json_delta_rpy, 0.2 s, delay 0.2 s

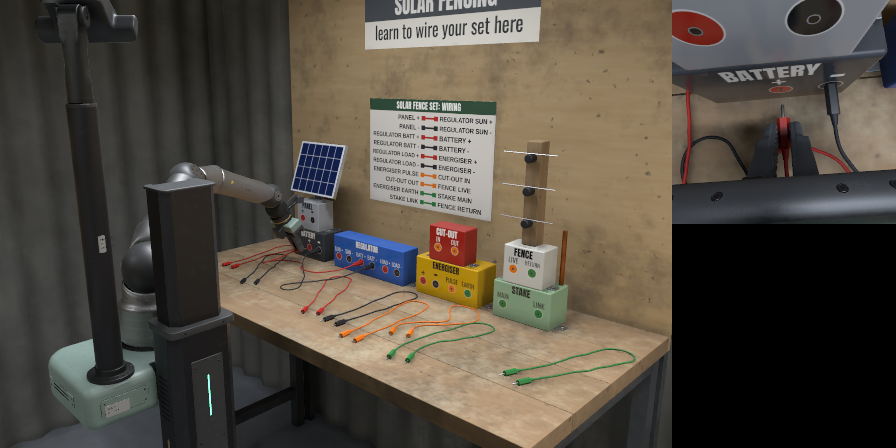R 374 -701 50, 0 -50 -87, -100 0 0, 12. Base. Camera -1193 587 630, 71 -66 -24, -68 -73 -1

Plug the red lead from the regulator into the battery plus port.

{"arm": {"position": {"x": 0.6, "y": -10.5, "z": -0.3}, "grip": 0.00}}
